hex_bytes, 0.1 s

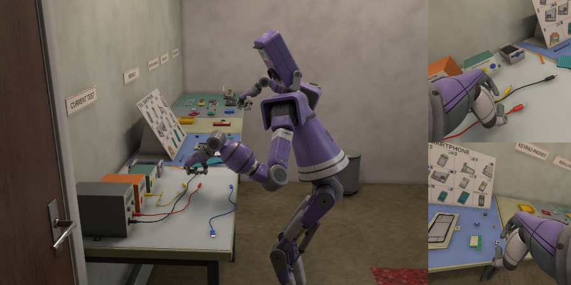R 167 565 2487, -16 95 -25, -85 0 53, 12, tips 17 28 107, 17 66 108, 6 43 74, -10 40 66. L -88 665 1686, 6 96 28, 98 0 -21, 13, tips 17 -27 106, 18 -66 108, 6 -44 74, -10 -40 67. Base. Camera 1667, -1 29 96, 100 2 0

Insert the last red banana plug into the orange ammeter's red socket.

800800800800800800E1D80080080080080080080080080080080080085180A834800800800DE8800800800800800800800800800800800800800800800
